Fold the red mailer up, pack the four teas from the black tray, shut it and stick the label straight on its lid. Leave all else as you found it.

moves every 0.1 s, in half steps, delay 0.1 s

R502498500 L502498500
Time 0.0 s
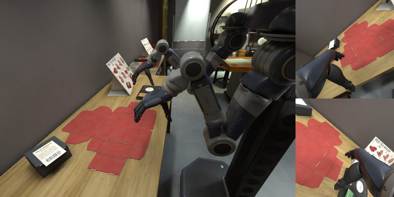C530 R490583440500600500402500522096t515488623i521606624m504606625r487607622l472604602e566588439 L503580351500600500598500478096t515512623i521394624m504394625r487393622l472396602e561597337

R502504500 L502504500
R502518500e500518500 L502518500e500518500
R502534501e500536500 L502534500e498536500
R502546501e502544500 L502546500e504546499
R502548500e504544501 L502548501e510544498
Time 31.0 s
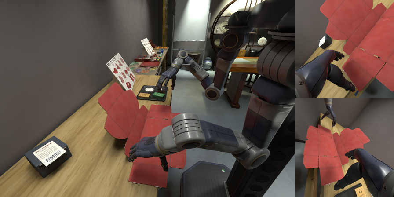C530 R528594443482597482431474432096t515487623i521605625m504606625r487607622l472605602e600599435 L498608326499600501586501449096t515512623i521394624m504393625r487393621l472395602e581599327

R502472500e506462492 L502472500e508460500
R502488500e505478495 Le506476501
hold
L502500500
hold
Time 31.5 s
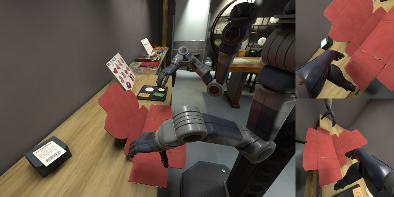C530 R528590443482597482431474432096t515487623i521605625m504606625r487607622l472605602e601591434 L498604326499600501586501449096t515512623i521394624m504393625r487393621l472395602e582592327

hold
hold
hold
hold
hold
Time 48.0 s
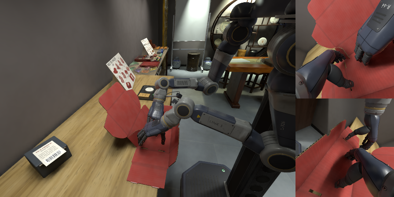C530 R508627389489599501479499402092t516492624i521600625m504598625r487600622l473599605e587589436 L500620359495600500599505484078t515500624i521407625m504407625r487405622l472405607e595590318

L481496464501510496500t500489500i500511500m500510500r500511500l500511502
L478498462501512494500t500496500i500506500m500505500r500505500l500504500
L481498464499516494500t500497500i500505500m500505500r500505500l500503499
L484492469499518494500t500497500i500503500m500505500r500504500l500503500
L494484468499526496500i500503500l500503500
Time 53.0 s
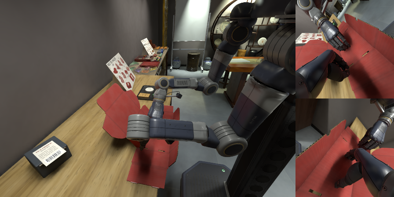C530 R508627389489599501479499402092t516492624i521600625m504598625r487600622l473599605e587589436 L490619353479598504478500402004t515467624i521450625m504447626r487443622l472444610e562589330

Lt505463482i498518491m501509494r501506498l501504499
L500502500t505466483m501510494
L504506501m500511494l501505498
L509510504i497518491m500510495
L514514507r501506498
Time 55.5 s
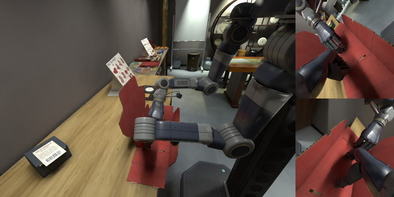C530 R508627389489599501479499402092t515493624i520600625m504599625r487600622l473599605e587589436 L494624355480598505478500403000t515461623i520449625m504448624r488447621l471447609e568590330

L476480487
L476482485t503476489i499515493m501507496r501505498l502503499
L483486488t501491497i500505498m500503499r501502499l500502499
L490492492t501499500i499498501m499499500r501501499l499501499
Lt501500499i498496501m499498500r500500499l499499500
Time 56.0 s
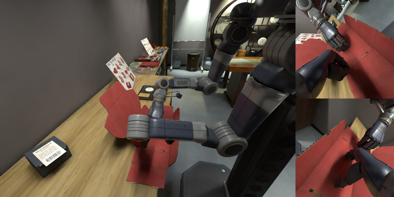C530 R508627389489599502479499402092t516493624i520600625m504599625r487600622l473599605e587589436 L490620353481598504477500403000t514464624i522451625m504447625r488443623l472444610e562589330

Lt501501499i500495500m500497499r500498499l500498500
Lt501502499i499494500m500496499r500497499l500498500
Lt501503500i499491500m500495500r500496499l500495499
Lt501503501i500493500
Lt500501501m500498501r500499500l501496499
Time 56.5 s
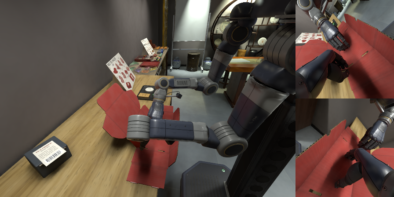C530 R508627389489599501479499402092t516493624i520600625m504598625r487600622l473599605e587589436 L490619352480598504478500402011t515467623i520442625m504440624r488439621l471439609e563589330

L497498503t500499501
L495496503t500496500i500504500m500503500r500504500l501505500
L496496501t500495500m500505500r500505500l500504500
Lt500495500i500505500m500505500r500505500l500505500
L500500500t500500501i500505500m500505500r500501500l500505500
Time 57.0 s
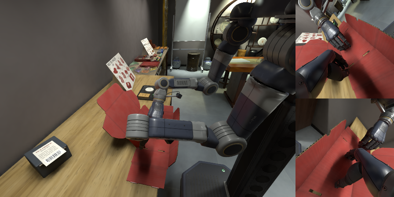C530 R508627389489599501479499402092t516493624i520600625m504598625r487600622l473599605e587589436 L489619352480598504478500402006t515465625i521443625m504444625r487442622l472441609e562589330

Lt500501500i500505500m500505500
Lt500498499m500501500r500501500l501500500
Lt502482494i500505497m501502498r500502499l500501500
Lt504469487i499511494m501506496r501504499
L500502500t505463481i499515491m501510494r501506498l500502499
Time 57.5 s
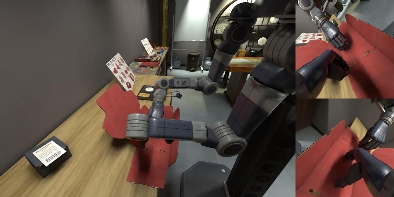C530 R508627389489599501479499402092t516493624i520600625m504598625r487600622l473599605e587589436 L489619353479598504478500402000t515462624i521449624m504445625r487442622l472442610e562589330

L507506502t505466482i499516492m501512494r501507497l501504499
L514512505t505468483
L516516506
L516518506r500504499
L514522505i500517491m499510495r500503499
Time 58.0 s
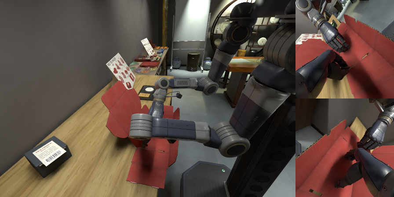C530 R508627389488599502479499402092t515493624i520600625m504599625r487600622l473599605e587589436 L492620354478598505478500403000t515460623i520448624m505446624r488445620l473444609e564589330

L511524503
L509524504
L509524502
L504526501i499519491m501508497l499501500
L502526500
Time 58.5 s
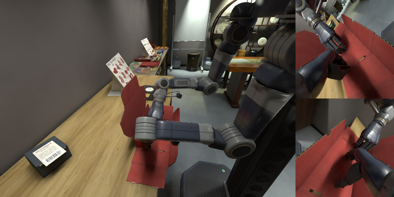C530 R508627389488599502479499402092t515493624i520600625m503598625r487600622l473599605e587589436 L494624355478598505478500402000t515459623i520447624m503447624r488446620l473446609e568590330

L500524498
L498524499
Lt504470484i498519490r500501500l501501500
L497524497t504468482i498517491
hold
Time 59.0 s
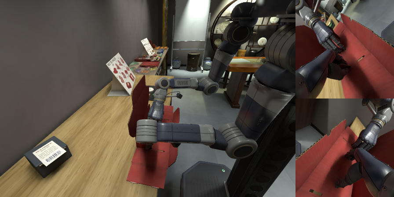C530 R508627389488599502479499402091t515493624i520600625m503599625r487600622l473599605e587589436 L495626356478597505478500402000t516459623i521448625m503447624r488446620l473447609e569590329

hold
R503502503
R503478503
R500440500
R498412499500502500500t500506501i500497501m501497501r500492500l500495503
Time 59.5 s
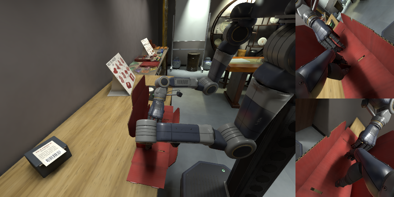C530 R509621390489599502479500402089t515495625i521599625m504599625r487600622l473599605e586589436 L494626356479598505478501402000t517459623i523447624m503447624r488446620l473447609e569591329

R501410504t500518501i499491501m500494500e471488515
R504418516500508498500t500503500i500495500m500495500r500495500
R513444544497528497500t500499499i500497500m500496500l500498501
R521470571497550495500t500503500i500498500m500497500
R528486588496562493500t501521500i500490501m500494500
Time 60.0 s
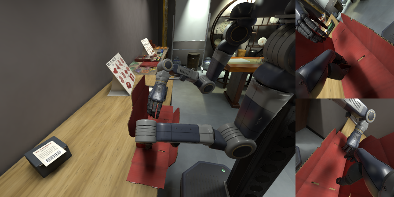C530 R511603399491600502459499409074t515503625i521592626m504592625r487593622l472594607e588589438 L494626356479598505478501402000t517459623i523447624m503447624r488446620l473447609e569590329

R530492596494564491500t500501500i500499500m500499500
R530496598494564493500t500491499i500503499m500501500
R528496596496564493500
R518504590496564491500
R506514583494562491500
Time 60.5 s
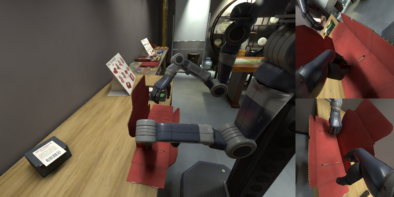C530 R519601423498600500418498443073t515503625i521591625m504591625r487593622l472594608e601591433 L494626356478597505478501402000t517459623i523447624m503447624r488446620l473447609e569590330

R489530571491562490500
R475540560491562490500
R469548549491558490500
R465552535494550491500
R461556516496538493500
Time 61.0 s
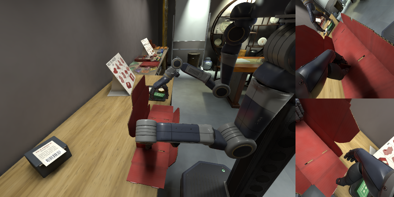C530 R515610439505599490400505497074t515502625i521591625m504591625r487593622l472594608e605592430 L494626356478598505478501402000t517459623i523447624m503447624r488446620l473447609e569590330

R460558497499524494500
R468546485501512496500
R477530475501506498500
R483514463502500500500
R486504452502496500500t500498500i500503500m500503500r500502500l500502499
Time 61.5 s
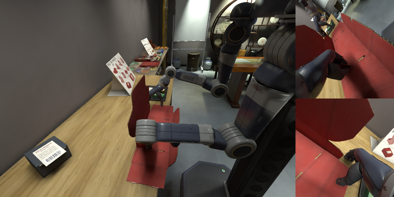C530 R507622437508599488401509514075t515502625i521591625m504591625r487593622l472594608e602592432 L494626356478598505478500402000t517459623i523447624m503447624r488446620l473447609e569590329

R496502460502494500500
R512502472502494500500t500496500i500504500m500504500r500503500l500503499
R532504478505492503500i500502500m500502500
R546504478507490504500t500497500i500502500m500502500r500503500l500504498
R548504470510494506500r500502500l500502499
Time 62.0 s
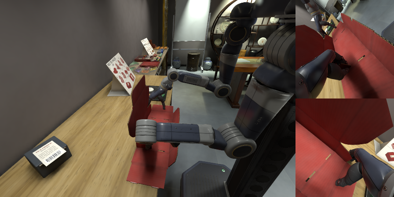C530 R510622429507599492401508508083t515498625i521596625m504596625r487596622l472596606e605592430 L494626356479598505478501402000t517459623i523447624m503447624r488446620l473447609e569590329

R539506459510502508500i500502500m500502500r500502500
R527506450508510508500
R515506445508516508500t500499500i501502501m500502500r500501500l500501500
R505504443506518507500r500501500
R497502445504518507500t500499500
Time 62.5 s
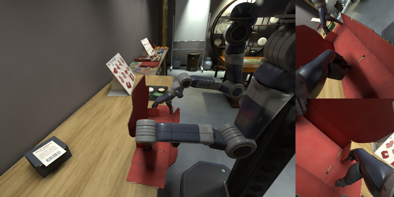C530 R518623417499600500401499515089t515496625i521601626m504598625r487599622l472599605e619591426 L494626356478597505478501402000t517459623i523447624m503447624r488446620l473447609e569590330

R490502451501518506500i500498500
R487502454501514506500
R482502459501508504500
R481502465500502502500i501500499
R484502475500500502500
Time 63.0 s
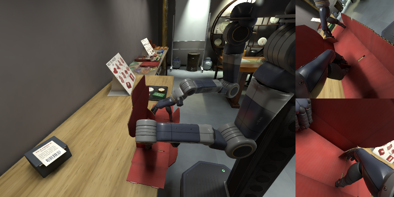C530 R516624405494600501404494527088t515495625i520598626m504599625r487599622l473598606e614591429 L494626356478597505478501402000t517459623i523447624m503447624r488446620l473447609e569590330

R486502485
R487502491
R490502492i501502500
R490500492
R490500492
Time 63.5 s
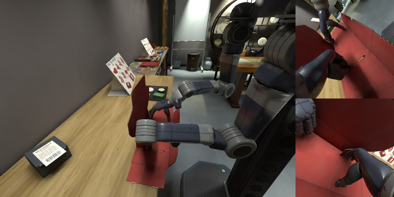C530 R513624401493600502404493527088t515495625i521598625m504599625r487599622l473598606e609592431 L494626356478597505478501402000t517459623i523447624m503447624r488446620l473447609e569590330

R490502492
R490502492t500501500i500499500r500498500l499500500
R498500499t500505501i499496501m500499500
R506500507t500513502i499492501m501497500l500501500
R509500512t500519501i499490501m501495500
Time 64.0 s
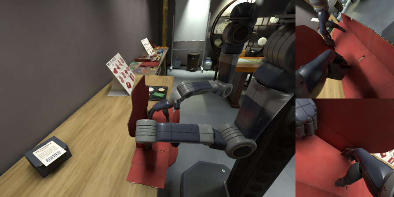C530 R511624400493600502404493527084t515498625i521596626m504598625r487597622l472596607e606592431 L494626356478598505478501402000t517459623i523447624m503447624r488446620l473447609e569590330

R509500512t501518501i500491501m500495500r500496500l500498501
R510502514t501526497i500486500m500492500
R509502518t501520496i500487499m500491499r500493500l500494502
R508500525500500498500t502522492i500485497m500487498
R510500531499498496500t499484500i500503499m500493500r500489500l500490502
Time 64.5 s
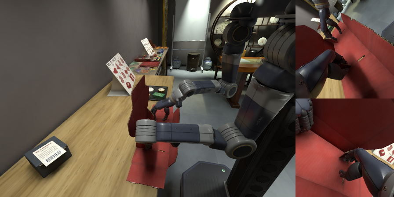C530 R514624405493600501404493527034t516532623i521576626m504585625r487591622l472592608e612591430 L494626356478597505478501402000t517459623i523447624m503447624r488446620l473447609e569590330

R507500535499494496500t498473503i500512500m500503501r500496500l500497501
R503498538499490496500t498481503i500506501m500499501r500492500l500493500
R503498538499490496500t500492500i500503500m500501500r500499500l500499500
R502498534500492498500
R501500520500494498500t500498500
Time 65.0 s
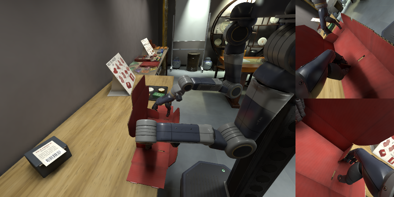C530 R516623416496600500402497520055t515512624i521582625m504582625r487583622l472585609e618591426 L494626356478597505478501402000t517459623i523447624m503447624r488446620l473447609e569590330

hold
hold
hold
R516494523501498506500
R529490544502496510500
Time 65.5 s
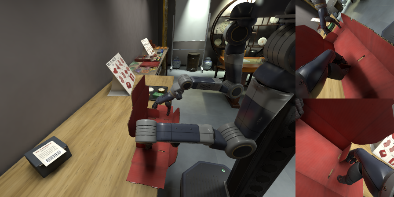C530 R518623418495600500402496518057t515511625i521583625m504583625r487583622l472585609e621590425 L494626356479598505478501402000t517459623i523447624m503447624r488446620l473447609e569590330

R523492536502498508500
hold
Re499502515
hold
Rt500501500i500499500m500499500r500499500e498502519
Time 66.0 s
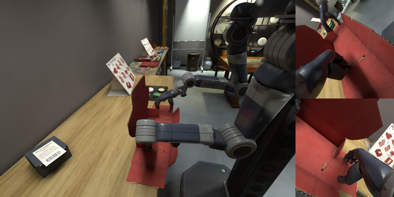C530 R521622423492600501402492517057t515511625i521583625m504583625r487583622l472585609e626589423 L494626356478597505478501402000t517459623i523447624m503447624r488446620l473447609e569590330

R517500510501496506500t500503500i500498500r500498500l500498500e532490513
R547500524502490516500t500510499i500495500m500498500e582470498
R568506525503486520500t500504500i500498500m500499500
R571510513503482522500t500498500i500501500m500499500
R553510499502484518500i500502500
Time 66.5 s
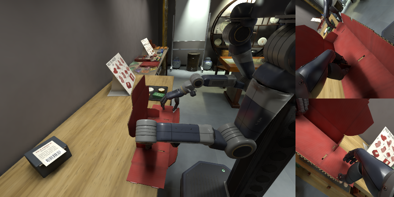C530 R531622427480598501402480509048t515517624i521579625m504581625r487581622l472583609e641583425 L494626356478597505478501402000t517459623i523447624m503447624r488446620l473447609e569591330

R529508491501490512500
R507506471500492508500
R494506452501490506500
R488504449501492506500
R485500465499494504500
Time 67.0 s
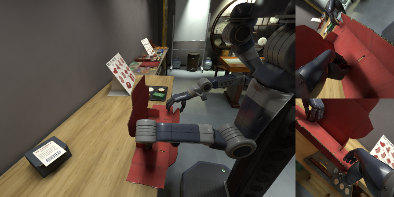C530 R536624420470595500405470498053t515513624i521581625m504581625r487581622l472583609e653575426 L494626356478597505478500402000t517459623i523447624m503447624r488446620l473447609e569591330

R480492484499496504500
R470484503499500506500
R458476506499504513500
R452474499500504518500
R455474484501504520500
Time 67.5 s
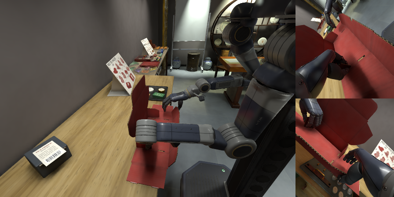C530 R528619418462592499408462498054t515512624i521581625m504581625r487581622l472583609e649578425 L494626356478597505478500402000t517459623i523447624m503447624r488446620l473447609e569591330

R461476468499502521500
R471484458498502519500t501503500
R484492450500500516500
R493498448500500508500
R496502451499502496500t502502500
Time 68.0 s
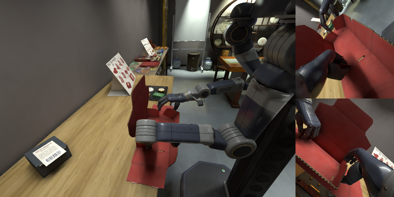C530 R520615408447585500415447499053t514513624i521581625m504581625r487581622l472583609e646579415 L494626356478597505478500402000t517459623i523447624m503447624r488446620l473447609e569591330

R494508458498504484500
R495510462498504476500t503501500
R497510472499504478500e478504477
R500508482500504484500e484506494
R502508489499504488500e490506500
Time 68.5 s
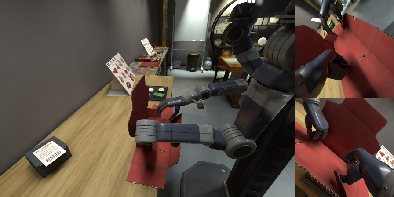C530 R520616399461592501408461503051t515515624i521581625m504581625r487581622l472583609e642578403 L494626356478597505478501402000t517459623i523447624m503447624r488446620l473447609e569591330

R500506492500504490500t501499500e490506500
R500506492500504490500t501498500e490506502
R502508491500504490500e491506504
R502508491500504490500t501497501e489508507
R500508492500504490500e488510509
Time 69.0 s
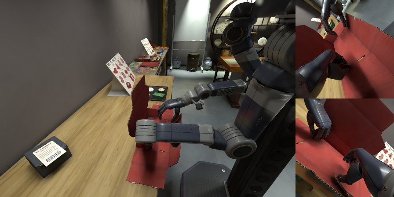C530 R522618397470595502405470506052t516514624i521581625m504581625r487581622l472583609e639579404 L494626356478597505478501402000t517459623i523447624m503447624r488446620l473447609e569590330

R500508492500504490500t500498500e489508505
R502506491500504490500e490506500
R501504496499502496500
R497498503499498506500
R494494508500496510500t500498500
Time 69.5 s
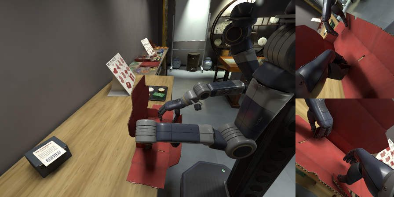C530 R522619395475597502403475509052t515513624i521581625m504581625r487581622l472583609e637581405 L494626356478597505478501402000t517459623i523447624m503447624r488446620l473447609e569590330

R495492512501494512500t500498500
R495492512501494512500
R494492510501496512500
R495492514502496516500
R497492521501494520500
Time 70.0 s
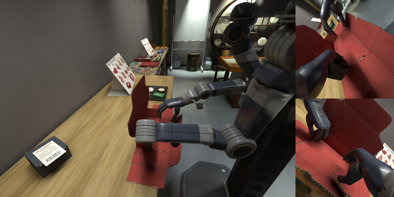C530 R521617398464593501407464504054t516512624i521581625m504581625r487581622l472583609e640580407 L494626356478597505478501402000t517459623i523447624m503447624r488446620l473447609e569590330

R498492527501494522500
R497492532501494522500t499500500
R500494533500496518500
R501496537501498512500t500499500i500501500m500501500r500501500l500501500
R501500537500500502500t500496500i500504500m500505500r500504500l500505500
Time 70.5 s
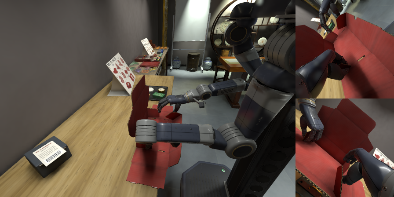C530 R520614406447585500415447500054t515512624i521581625m504581625r487581622l472583609e646579413 L494626356478597505478501402000t517459623i523447624m503447624r488446620l473447609e569590330

R500502535499502496500i500504500
R511504538499508496500m500503500l501502500
R526506547502514500500
R540510562503520503500r500501500
R550512576501526506500
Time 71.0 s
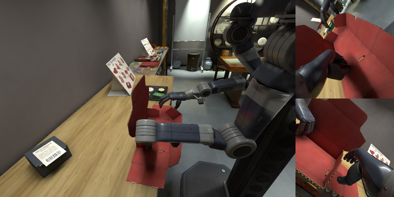C530 R526615420447585505416447507062t515508624i521585625m504585625r487585622l473588609e652575415 L494626356478597505478501402000t517459623i523447624m503447624r488446620l473447609e569590330

R551512580501528506500
R547512575501526506500
R539512560501522504500
R530508546500516502500
R515506527500510500500
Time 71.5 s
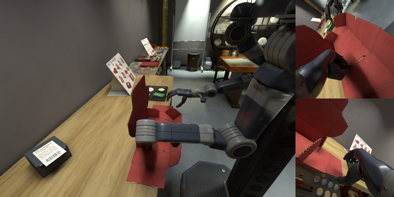C530 R538618438445582516422443524062t515508624i521585625m504585625r487586622l473588609e656567404 L494626356478597505478501402000t517459623i523447624m503447624r488446620l473447609e569590330

R503502512
hold
R498500499
hold
hold
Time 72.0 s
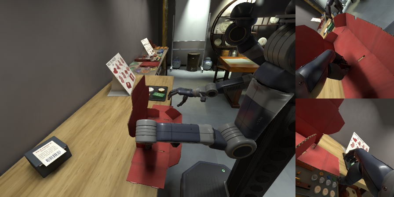C530 R539618441446582518422443526062t515508624i521585625m504585625r487586622l473588609e656566403 L494626356478597505478501402000t517459623i523447624m503447624r488446620l473447609e569590330

hold
hold
R495520503502502508500e491508496
R494536508505504513500e479514491
R490542511506504515500e472520488
